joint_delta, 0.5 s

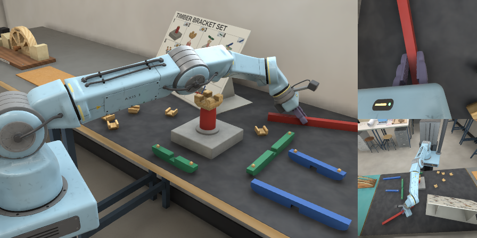R joints 4 78 25 34 129 -64 95, 869 -61 842, 46 -48 -75, -73 -69 -1, 17. Torso joints 491. Base. Camera 14 -752 1352, 45 77 -45, 86 -50 0

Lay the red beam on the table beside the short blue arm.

R537419484639477539540493 B500500500
